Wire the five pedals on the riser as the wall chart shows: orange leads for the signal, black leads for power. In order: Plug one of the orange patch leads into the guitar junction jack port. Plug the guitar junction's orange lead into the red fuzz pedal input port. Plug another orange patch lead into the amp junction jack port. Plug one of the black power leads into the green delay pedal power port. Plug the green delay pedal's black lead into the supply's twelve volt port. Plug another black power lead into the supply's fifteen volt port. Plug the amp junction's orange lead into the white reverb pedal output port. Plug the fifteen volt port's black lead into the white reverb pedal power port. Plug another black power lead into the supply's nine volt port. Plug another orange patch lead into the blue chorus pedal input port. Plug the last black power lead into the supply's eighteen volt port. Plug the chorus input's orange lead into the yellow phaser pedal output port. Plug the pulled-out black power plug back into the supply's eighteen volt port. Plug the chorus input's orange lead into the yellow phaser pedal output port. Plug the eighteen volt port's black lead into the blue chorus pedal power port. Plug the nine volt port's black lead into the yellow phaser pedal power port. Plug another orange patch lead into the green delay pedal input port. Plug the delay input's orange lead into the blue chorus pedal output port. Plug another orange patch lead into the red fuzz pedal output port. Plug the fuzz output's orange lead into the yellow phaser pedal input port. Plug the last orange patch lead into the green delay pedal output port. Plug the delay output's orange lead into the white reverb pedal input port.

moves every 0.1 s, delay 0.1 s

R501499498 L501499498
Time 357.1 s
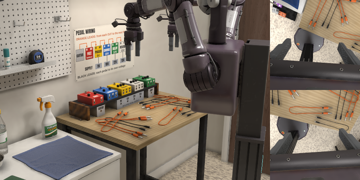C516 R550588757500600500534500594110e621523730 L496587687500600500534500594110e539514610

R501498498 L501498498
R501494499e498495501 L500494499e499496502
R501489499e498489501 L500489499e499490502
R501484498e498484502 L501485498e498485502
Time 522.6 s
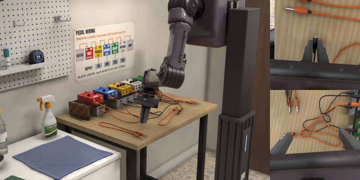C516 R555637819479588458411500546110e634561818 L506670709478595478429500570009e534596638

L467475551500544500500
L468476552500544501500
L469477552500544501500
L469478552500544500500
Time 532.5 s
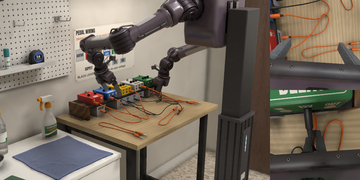C516 R533676829477595519563500577005e620581805 L471638719537588530563500422110e486559639

R490497508
R490497509
hold
R493497507
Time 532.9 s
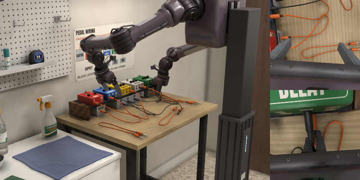C516 R533676830478596518563500578005e619581805 L471638718537588530563500422110e486559640

R497497503
R499497501
hold
R499497501501500502500
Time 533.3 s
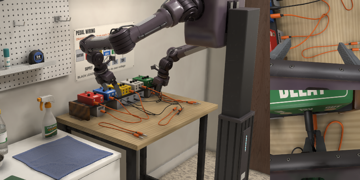C516 R532675829478596519563500577005e620581805 L471638719537588530563500422110e486559640

hold
hold
R501499499500500500500
hold
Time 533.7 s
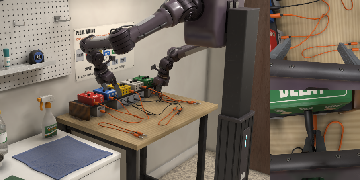C516 R532675830477595519563500577005e621581805 L471638719537588530563500422110e486559639

hold
hold
R502499499500500500525
hold
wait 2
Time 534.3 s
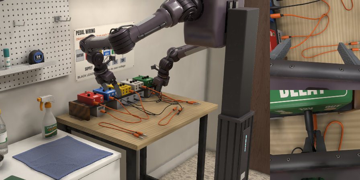C516 R532675829477595519564500577005e621581805 L471638719537588530563500422110e486559639

hold
R501499500
hold
hold
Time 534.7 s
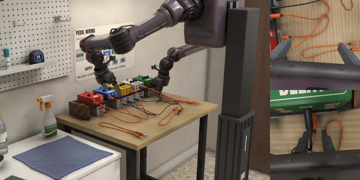C516 R533675829477595519563500577030e621581805 L471638719537588530563500422110e486559639

hold
hold
R501493500500500501500
R502486500
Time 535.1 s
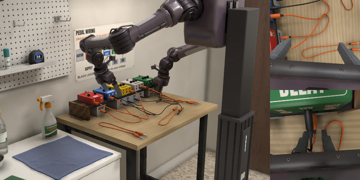C516 R533674829477595519563500577030e622581806 L471638719537588530563500422110e486559639

R504476498501500501500
R506468495
R510463491500498500500
R512462486499495500493
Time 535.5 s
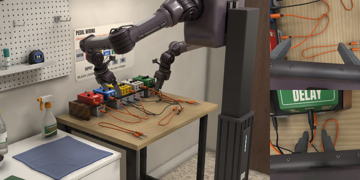C516 R535661827476595520562500578030e628578808 L471638719537588530563500422110e486559639

R514471475500487500500
R517485462500477500500
R519499450500467500500
R521509443500460500500
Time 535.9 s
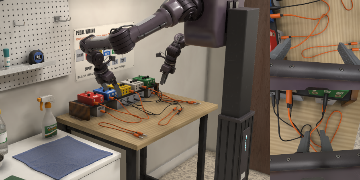C516 R542654811470595511533500594023e638574809 L471638719537588530563500422110e486559639

R521513440500457500500e512492502
R521514440499457500500
R522515440499457500500
R523515440500457500500
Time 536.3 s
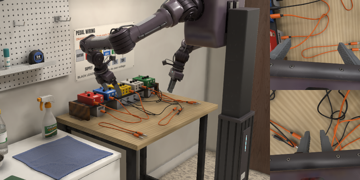C516 R551660785470595490468500595023e643571810 L471638719537588530563500422110e486559639

R522513442500459500500
R521512447500462500500
R516509461500471500500
R510505476500482500500
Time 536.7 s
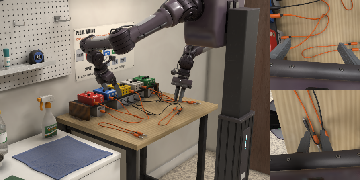C516 R559665762480595476423500563023e640575808 L471638719537588530563500422110e486559639

R506502489500491500500
R503501497
hold
hold
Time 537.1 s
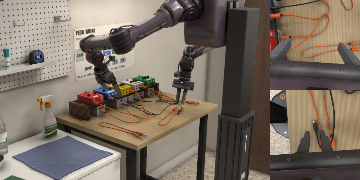C516 R561666759482595475418500557023e639576807 L471638719537588530563500422110e486559639

R499503495500499500477
R496507489500496500500
R492511484500494500500
R491513480500493500500
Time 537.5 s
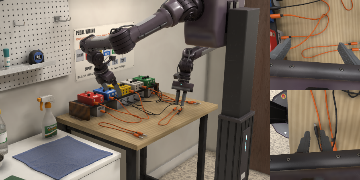C516 R559669755484595474415500552012e635579805 L471638719537588530563500422110e486559639

R492515481500493500500
R493516485500494500500
R497515491
R500514497
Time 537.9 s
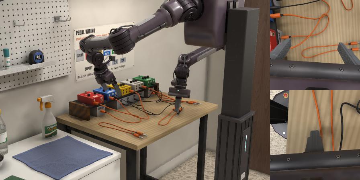C516 R555676748487595472411501545000e629585801 L471638719537588530563500422110e486559639

R501510500
R501506500500500500518
R501503500
hold
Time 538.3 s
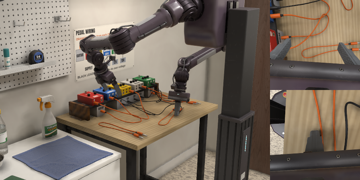C516 R555680748487595472411501545000e628586800 L471638719537588530563500422110e486559639

hold
hold
hold
hold
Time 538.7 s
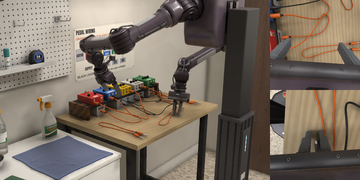C516 R555680748487595472411501545018e628586800 L471638719537588530563500422110e486559639

R502500503
R503500506
R505499510
R506499512
R507500514
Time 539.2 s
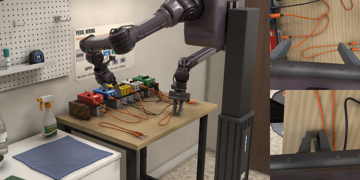C516 R556680751487595472411501545018e630584802 L471638719537588530563500422110e486559639

R507500514
R506500511
R505500508
hold
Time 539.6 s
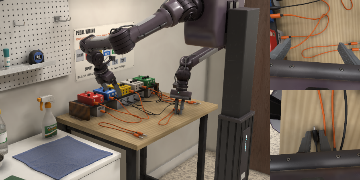C516 R559680757487595472411501545018e632582803 L471638719537588530563500422110e486559639

hold
hold
R502500500500500500482
hold
hold
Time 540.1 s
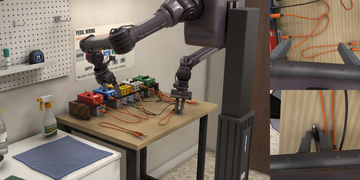C516 R559680757487595472411501545018e632582803 L471638719537588530563500422110e486559639

hold
R501499500
hold
hold
hold
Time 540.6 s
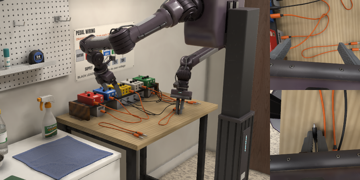C516 R559680757487595472411501545010e632582804 L471638719537588530563500422110e486559639

R501494500
R501485500
R500474500e501491509
R497466501500502501500e501489510
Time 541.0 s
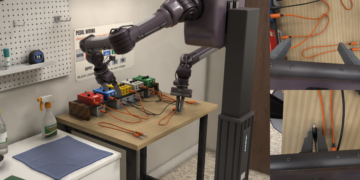C516 R559673757486595472411500545010e633579806 L471638719537588530563500422110e486559639

R488466505500510500500
R475469509500520500500
R459477514499532500500
R447484520500541500500
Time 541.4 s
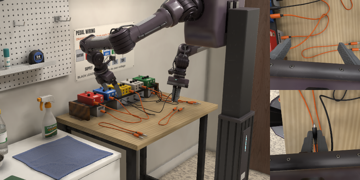C516 R548660762478595477429500570010e631579807 L471638719537588530563500422110e486559639

R442488523500545500500
R440490524500547501500
R441491524500548501500
R443491523500548501500
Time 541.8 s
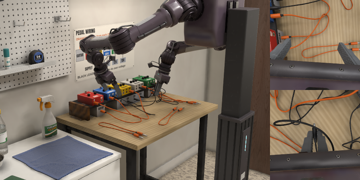C516 R521656772469595497492501600010e616587799 L471638719537588530563500422110e486559639

R444492523501547501500
R448495523501544500500
R458503519501534500500
R470510515501524501500e465492491
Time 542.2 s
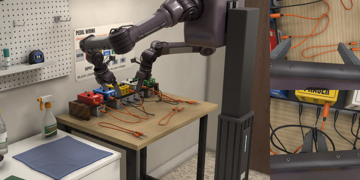C516 R498655782474595517553500585010e596590788 L471638719537588530563500422110e486559639

R483512511501513501500
R494510506500505501500
R500505502
hold
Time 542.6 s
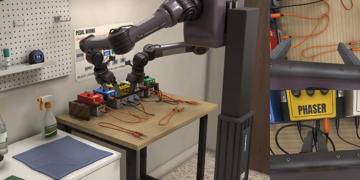C516 R493659785475595520564500577010e590588787 L471638719537588530563500422110e486559639

R501499500
hold
hold
hold
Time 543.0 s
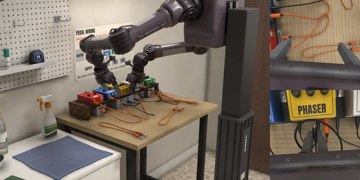C516 R492659785475595520563500577010e590588787 L471638719537588530563500422110e486559639

hold
hold
R500499501
R499498502500499499500
R498498503
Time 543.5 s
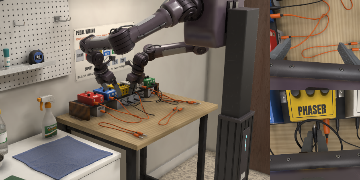C516 R492659785475595520563500578010e589587787 L471638719537588530563500422110e486559639

R497498504
R496498505
R496498505
R496498505
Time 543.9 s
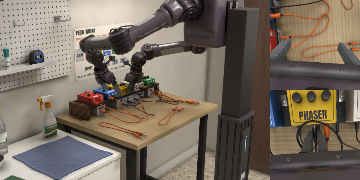C516 R490659787476595519562499578010e587586786 L471638718537588530563500422110e486559639

R495498506501501502500
R493497507
R492497508
R492497508
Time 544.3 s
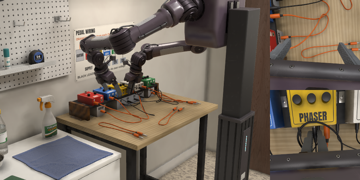C516 R490659787477595519563499578010e586586786 L471638718537588530563500422110e486559639

R492497508
hold
hold
R498498504
R500498501
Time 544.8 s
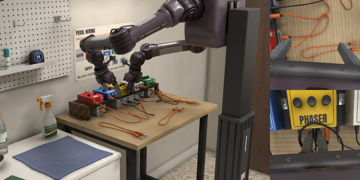C516 R489659788477595519563499578010e586586786 L471638718537588530563500422110e486559640

R502498500
R504498499500500501500
R504498498
hold
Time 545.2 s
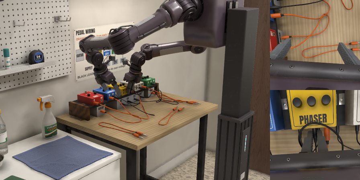C516 R489659788476595520563500578010e587586787 L470638719537588530563500422110e486559639

hold
R503498499
hold
hold
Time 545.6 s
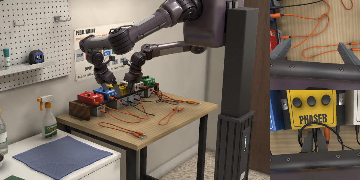C516 R489659788475595520563500578010e587586787 L471638719537588530563500422110e486559639

R503498499
R503498499500500500510
R503498499500500500506
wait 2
R503497500
